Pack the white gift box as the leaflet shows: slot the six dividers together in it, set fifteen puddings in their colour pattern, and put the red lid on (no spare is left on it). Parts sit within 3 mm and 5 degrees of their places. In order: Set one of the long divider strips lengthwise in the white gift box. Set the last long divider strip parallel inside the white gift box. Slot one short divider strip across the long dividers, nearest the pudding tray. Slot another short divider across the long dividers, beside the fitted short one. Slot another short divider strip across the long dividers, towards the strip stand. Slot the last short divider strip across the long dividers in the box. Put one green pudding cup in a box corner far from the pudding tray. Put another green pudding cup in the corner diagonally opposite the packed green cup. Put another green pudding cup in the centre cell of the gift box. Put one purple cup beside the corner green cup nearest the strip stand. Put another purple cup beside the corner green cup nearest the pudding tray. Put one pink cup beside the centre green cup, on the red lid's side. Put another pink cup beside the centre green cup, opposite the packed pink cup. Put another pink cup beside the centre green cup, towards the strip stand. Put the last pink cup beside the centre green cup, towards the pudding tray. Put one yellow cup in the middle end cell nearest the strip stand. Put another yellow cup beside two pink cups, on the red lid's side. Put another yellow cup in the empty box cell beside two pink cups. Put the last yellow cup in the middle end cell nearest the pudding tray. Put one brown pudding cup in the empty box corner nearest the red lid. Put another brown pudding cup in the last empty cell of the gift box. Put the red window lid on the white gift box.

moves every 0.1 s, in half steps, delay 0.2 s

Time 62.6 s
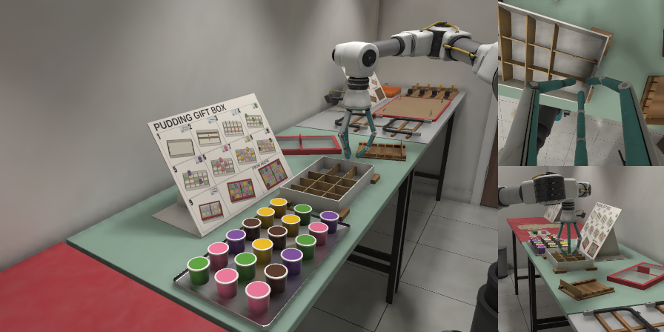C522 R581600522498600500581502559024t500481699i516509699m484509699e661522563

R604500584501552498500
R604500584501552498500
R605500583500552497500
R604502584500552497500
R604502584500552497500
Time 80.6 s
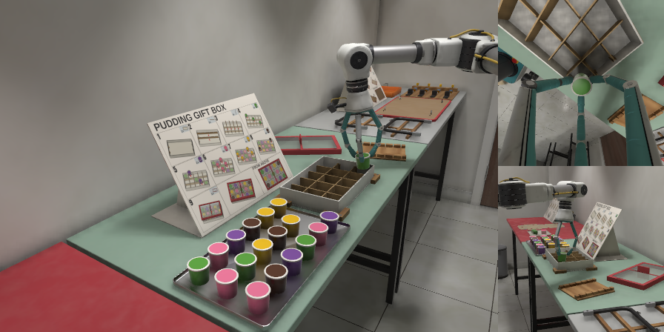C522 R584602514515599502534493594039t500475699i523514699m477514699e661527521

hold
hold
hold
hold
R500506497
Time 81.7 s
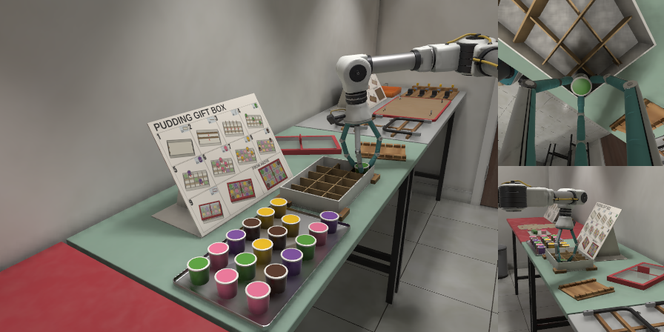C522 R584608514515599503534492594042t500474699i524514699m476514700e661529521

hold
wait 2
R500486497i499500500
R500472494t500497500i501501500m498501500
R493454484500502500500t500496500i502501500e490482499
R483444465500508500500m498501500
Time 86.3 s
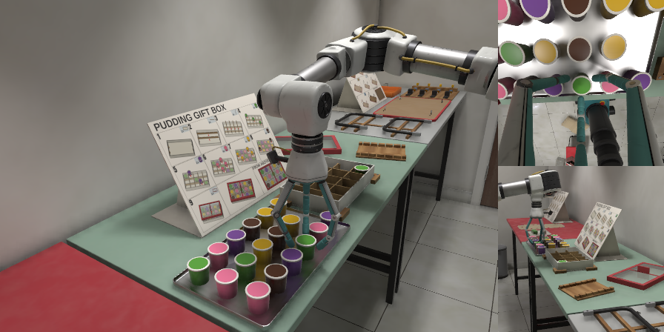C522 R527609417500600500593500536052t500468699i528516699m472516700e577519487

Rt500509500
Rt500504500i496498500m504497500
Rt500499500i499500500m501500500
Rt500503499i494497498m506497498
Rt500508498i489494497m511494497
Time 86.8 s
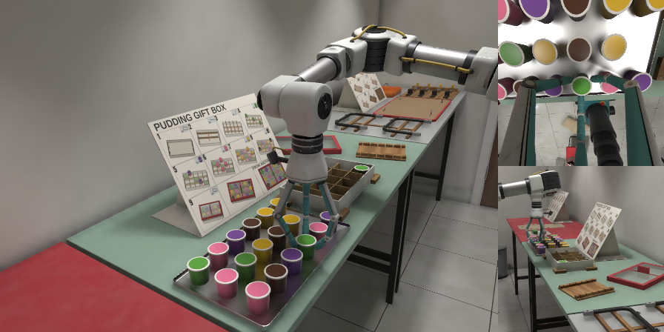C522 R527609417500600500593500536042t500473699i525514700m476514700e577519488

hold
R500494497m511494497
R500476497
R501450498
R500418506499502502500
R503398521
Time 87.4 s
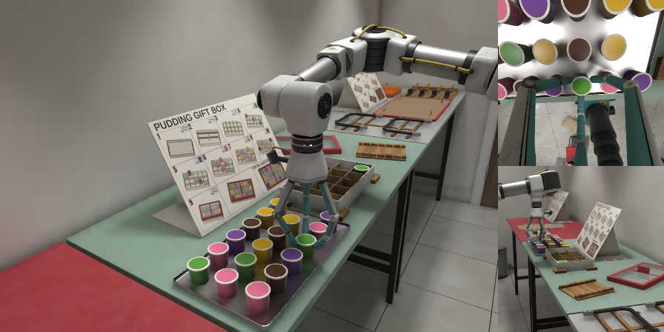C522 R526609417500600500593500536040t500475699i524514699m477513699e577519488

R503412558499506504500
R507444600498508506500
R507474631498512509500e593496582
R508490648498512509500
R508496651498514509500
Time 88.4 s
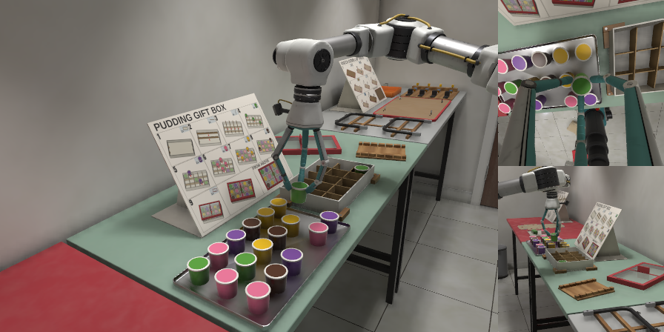C522 R527593453492600497596508526040t500475699i524514699m477513699e604515508

R508516627501512508500e575526532
R507532597500508506500e556528524
R505548559e534528516
R504556529e518528510
R502554510502502501500e506524505
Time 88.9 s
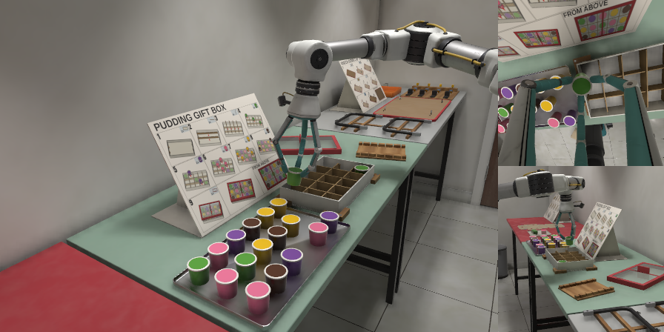C522 R528595480486599497597515518040t500475699i524514699m477513699e621520516

R503546500
R501530498
hold
hold
hold
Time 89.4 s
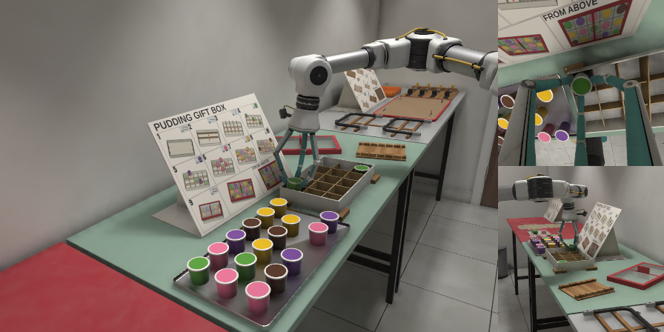C522 R529606484485599498597515517040t500475699i524514699m477513699e622524517

hold
R500504497
R500508497499500502500t500505499i492496498m508496498
R500508497t500502500i497499500m503499500
Rt500499500i501500500m499500500
Rt500499500i501501500m499501500
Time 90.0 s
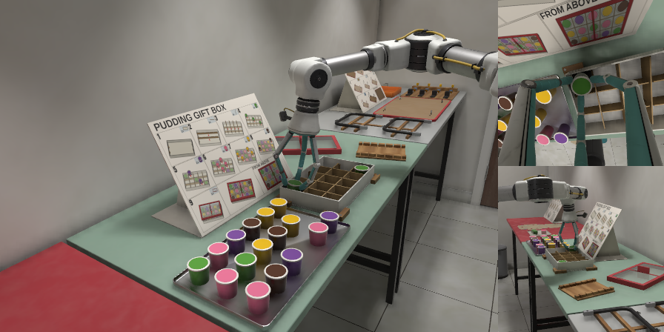C522 R529607484485599497597515517040t500475699i524514699m477513699e622525518

R501498496t500498500i502501500m498501500
hold
Rt500498500
Ri499500500
Ri499500500
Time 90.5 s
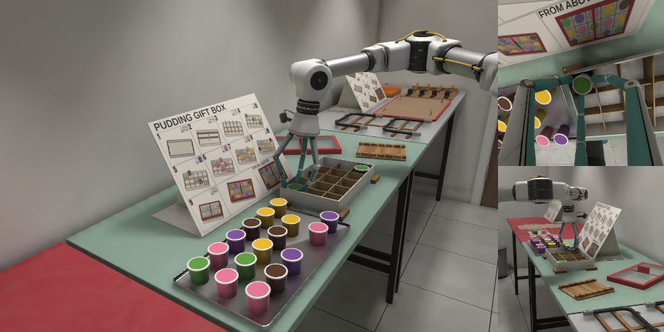C522 R529608484484599497597516517045t500472699i526515699m475515700e623525518

Rt500499500i500499500
Ri501500500
Ri501500500
Ri500501500
R501496498
R501486498
R500474497t500497500i502501500m497502500
R495458488501498498500
R489448473
R477456441501494496500
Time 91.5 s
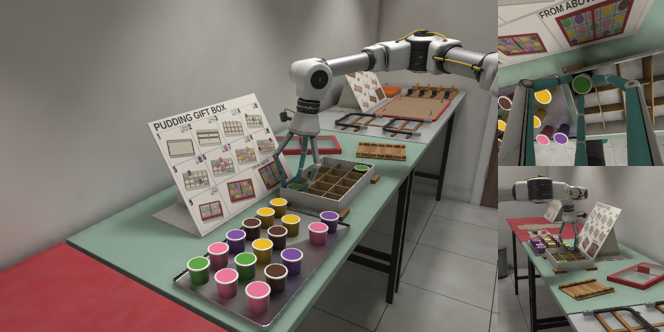C522 R529606484484599497597516517049t500469699i527516699m473515700e623524518

R463470408501492496500
R452484383502490494500e407480461
R448492369502488494500
R446496365502488494500
R445498364501488493500
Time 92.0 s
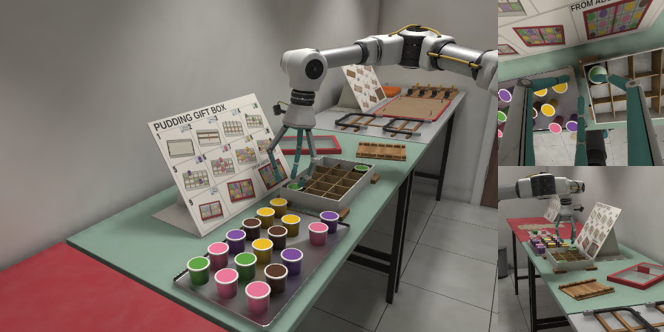C522 R524600473487599497597514520052t500468699i528516699m472516700e613521514

R445498364501488493500
R445498364501488493500
R446498363502488494500e395498414
R446500363502488494500e399498406
R446500363502488494500e402500399
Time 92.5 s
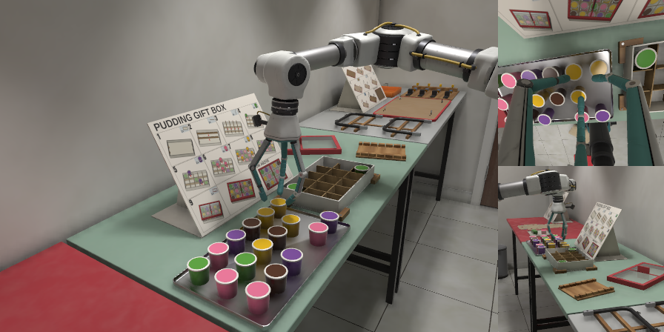C522 R513599447492600497596508528052t500468699i528516699m472516700e591519501

R445498364502490494500e407504393
R445498364502490494500e414508388
R446498365502490494500e421510383
R452502378501490496500e431512389
R460506395503490497500
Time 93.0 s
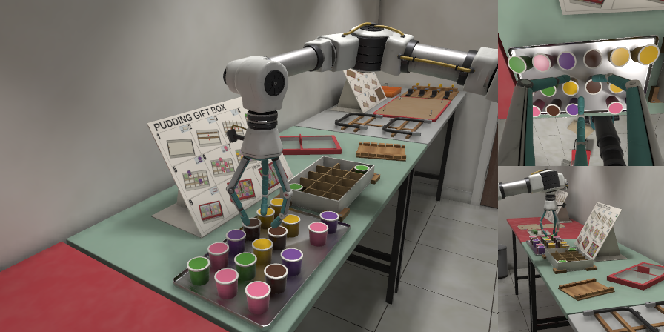C522 R502599419497600499593503536052t500468699i528516699m472516700e568518476

R471514426
R483520452
R492518475500498500500
hold
hold
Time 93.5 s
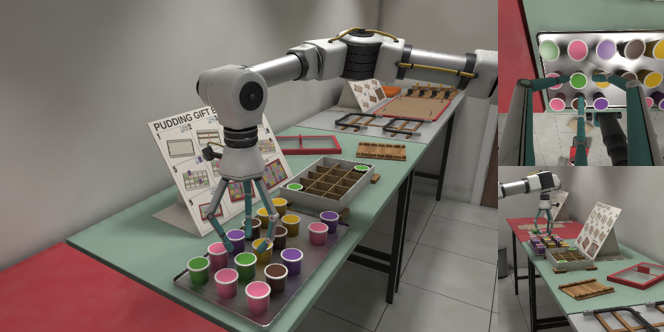C522 R495602402500600500591500541052t500468699i528516699m472516700e561521462

hold
hold
R501512498
R500524500
R502534501
R502536501
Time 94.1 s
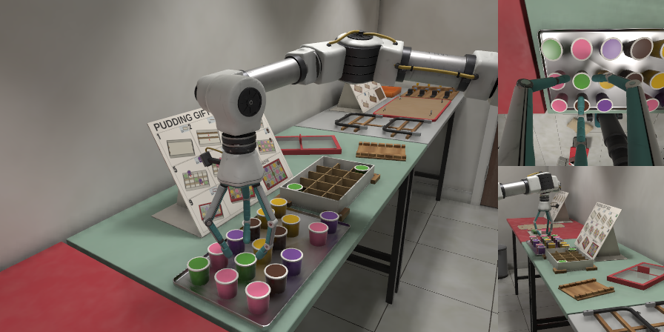C522 R495604402500600500591500541052t500468699i528516699m472516700e560522462

R501526498
hold
hold
Rt500502501i498498500m503498500
Rt500507501i496497500m505497500
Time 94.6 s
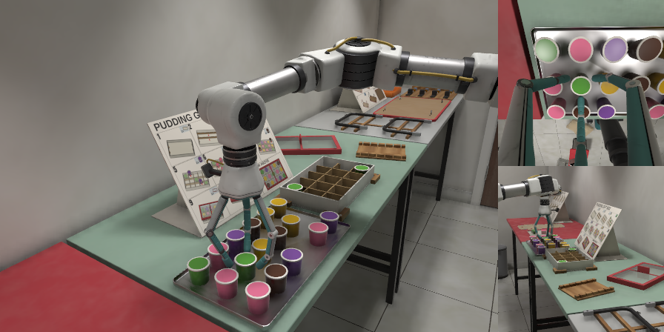C522 R495609402500600500591500541052t500468699i528516699m472516700e560525462

R501498498t500504500
Rt500506500i496498500m505497500
Ri496498500m504497500
Rt500502499i498499499m502499499
Rt500505498i493496498m508496497
Rt500508497i489494496m512493496
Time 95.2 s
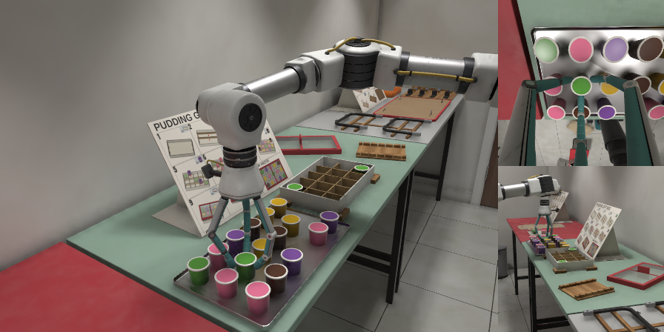C522 R495609402500600500591500541041t500474700i524514700m476514700e560525462

R501494498i489494497
R501476498
R501450498
R506416505
R516396519
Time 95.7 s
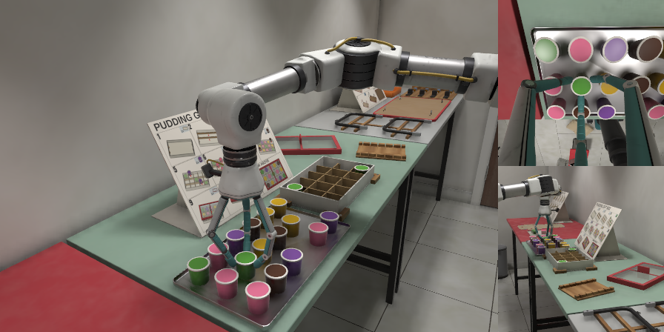C522 R495608402500600500591500541039t500475699i523513699m477513699e560523462

R537412552
R558444586
R573474615
R582490627
R586496630
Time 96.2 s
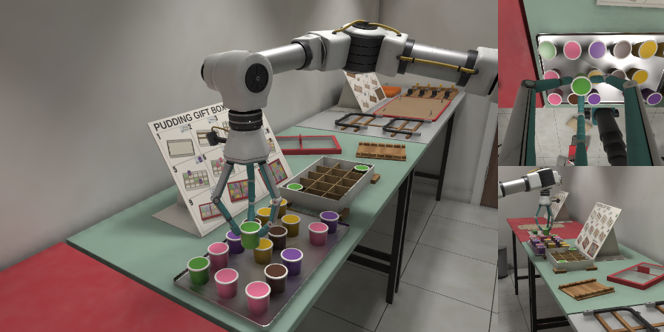C522 R500593411499600500591501541039t500475699i523513699m477513699e568515474

R586498631e596498613
R586498631e601496604
R585498629501498498500
R586498628
R586498628
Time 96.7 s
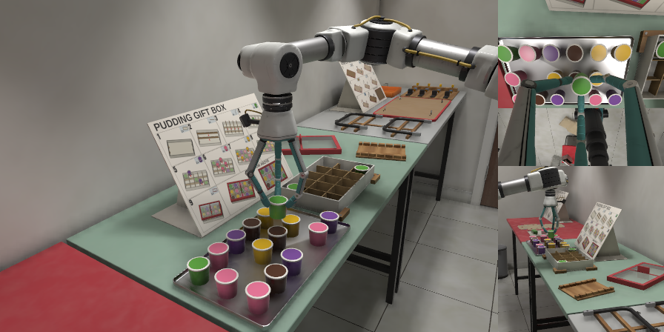C522 R516593437499600499591501541039t500475699i523513699m477513699e587514496

R586498628
R586500631
R586500631e626512562
R586500631
R586498628
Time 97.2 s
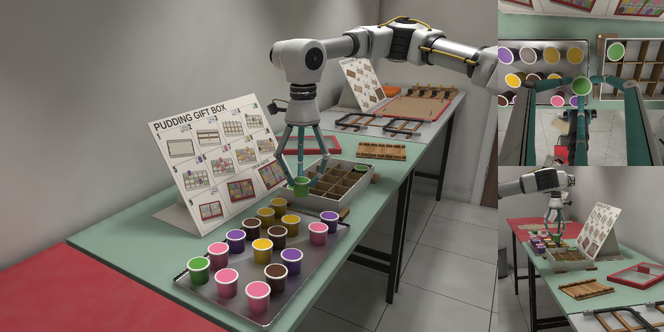C522 R533593462499600499591501542039t500475699i523513699m477513699e611517512

R586498628
R583498628
R580502623
R563522596i488495497m511494497e589520515
R545544564
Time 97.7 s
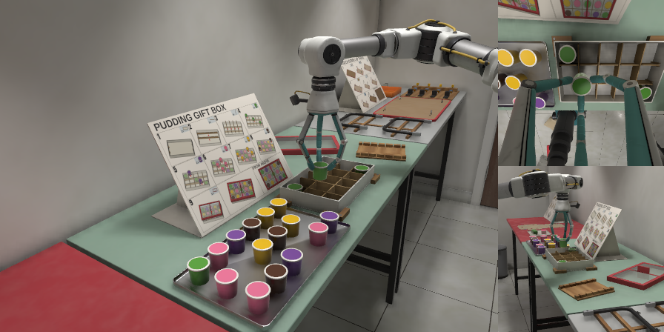C522 R549593488499600499591501542039t500475699i523513699m477513699e635520520

R526558535
R511560515
R505554504
R501546498
R501530498
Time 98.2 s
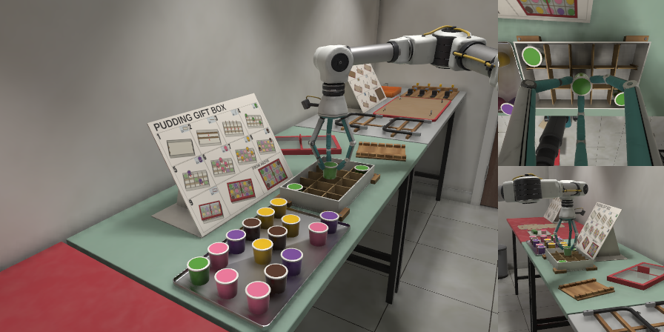C522 R556602499500600499591500542039t500475699i523514699m477513699e642524521

hold
hold
hold
hold
R500502494
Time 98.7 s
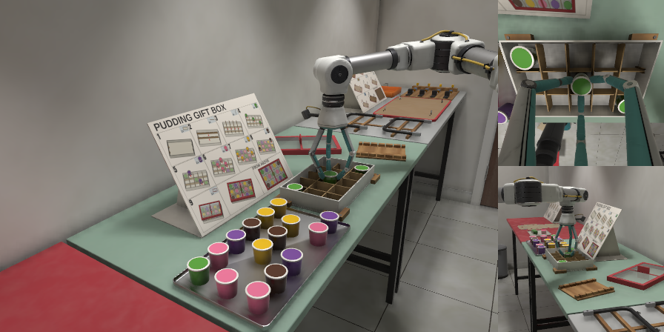C522 R556607499500600500591500542039t500475699i523514699m477513699e642526521

R500506494t500505499i492496498m509496498
Rt500502500i497499500m503499500
Rt500499500i501500500m499500500
Rt500499500i501501500m499500500
Rt500498500i501501500m498501500
Ri501501500
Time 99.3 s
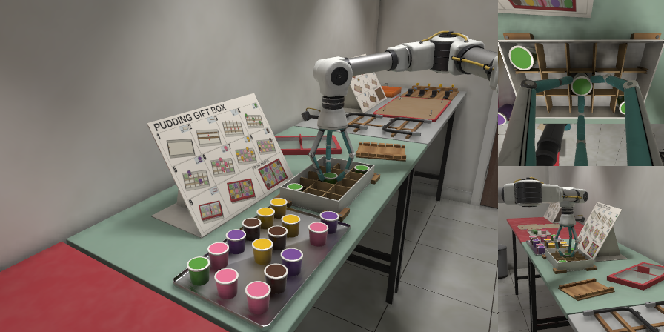C522 R556608499500600500591500542041t500474699i524514700m476514700e642526521

R500494497
R500480497t500499500
R499462492t500497500i501501500m498501500
R496448471500508500500t500496500i502501500
R490444444500516500500i502501500m498501500
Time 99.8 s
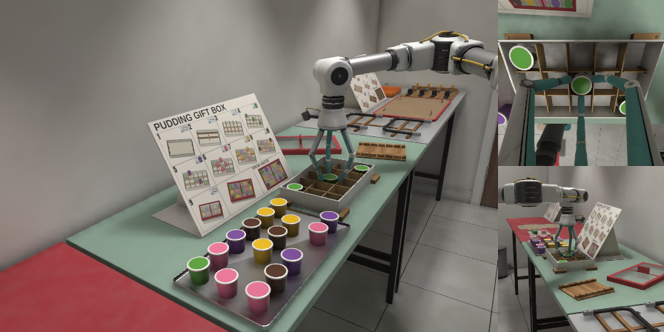C522 R556607499500600500591500542045t500472699i526515699m475515700e642526521

R481458411500528500500t500498500e457474492
R476476386501536498500i501500500
R473490367501542498500
R471496360500544500500
R471498360500546500500
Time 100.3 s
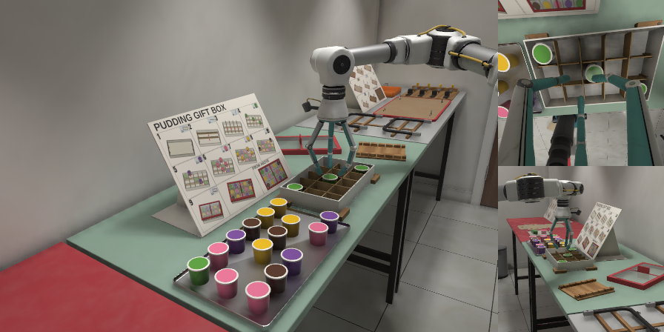C522 R553600486500600500596500528051t500468699i528516699m472516700e633521520

R471498360500546500500e408480472
R471498360500546500500
R473498362500546500500
R477502376500540500500
R480506394499534502500
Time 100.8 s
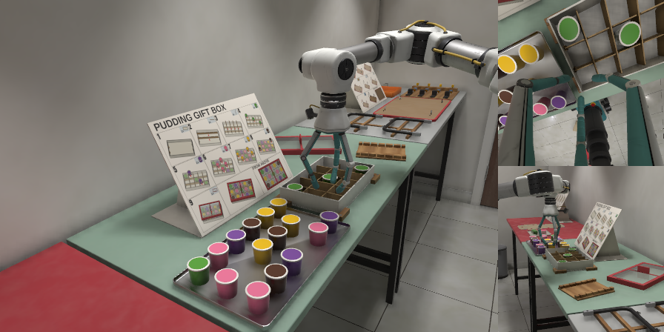C522 R547600459500600501600500498051t500468699i528516699m472516700e613517513

R487516426499524502500
R493522452499516502500
hold
R499510489
hold
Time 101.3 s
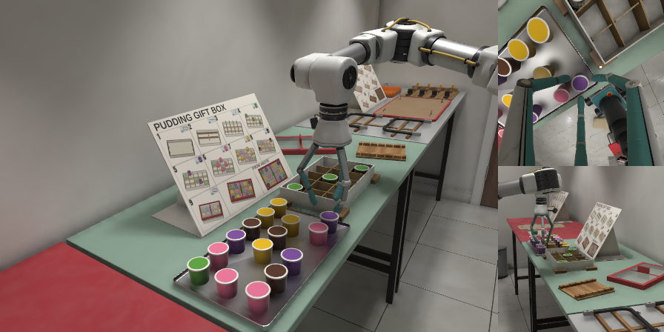C522 R544602443500600501598500479051t500468699i528516699m472516700e602517508

hold
hold
hold
R503510497
R503522497
R503532497
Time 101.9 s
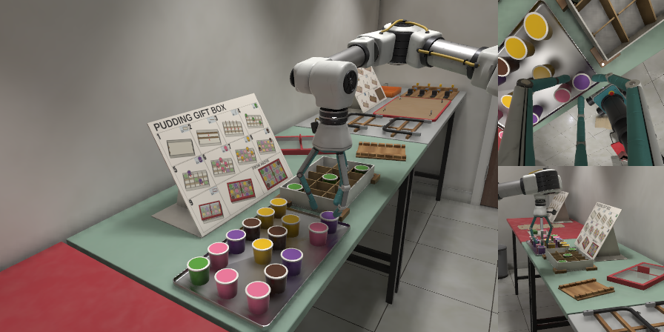C522 R544603442500600500598500478051t500468699i528516699m472516700e602517508

R503534497
R503524497
R501512496500500500500
hold
Rt500502500i498499500m503498499
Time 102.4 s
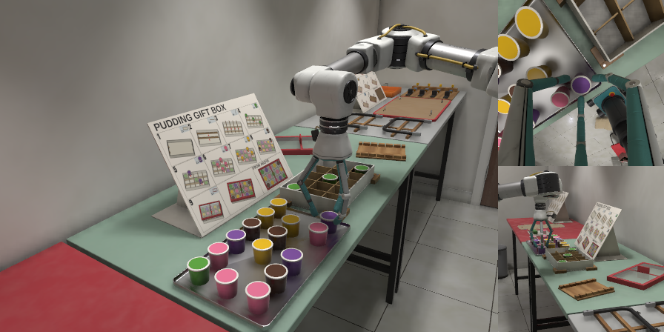C522 R544609442500600500598500478051t500468699i528516699m472516700e601520508

Rt500508500i496498500m505497499
Rt500504500m505497500
Rt500504500i496497500m504498500
Rt500499500i496497500m499500500
Rt500503500i496498499m504498499
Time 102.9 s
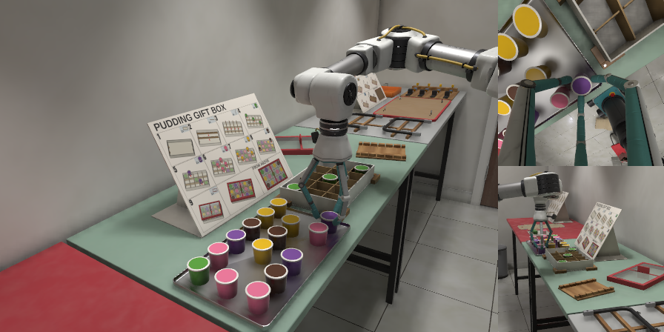C522 R544609442500600500598500478043t500473699i525515700m476514699e601521508

Rt500508498i491495497m509495497
Rt500509498i491495497m512494497
R501494498i491495497
R501478498m510494497e507488504
R501454498i490494497e510474501
R503422503
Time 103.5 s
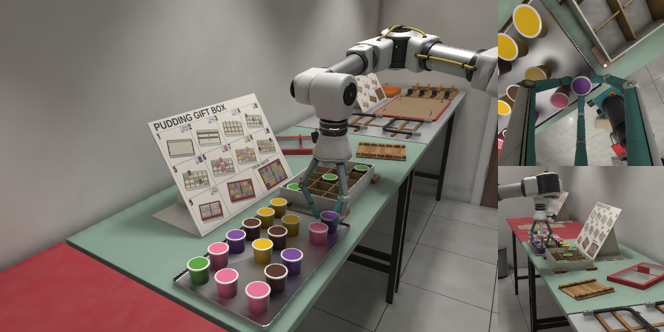C522 R544609442500600500598500478040t500474699i523514699m478513699e601520508

R507398511500502500500
R525412542500508500500
R542440577500516500500
R557470606498520499500
R565486621501522498500e632512551
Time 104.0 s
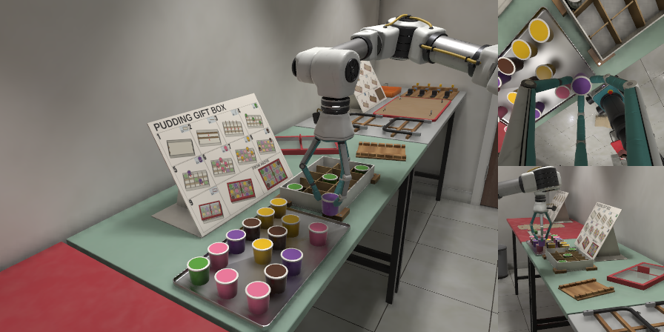C522 R545596444500600500597500477040t500474699i523514699m477513699e605514509

R569494626501524498500e637518545
R569498626501524498500e635518536
R570500625501524498500
R570500625501524498500
R567498625501524498500
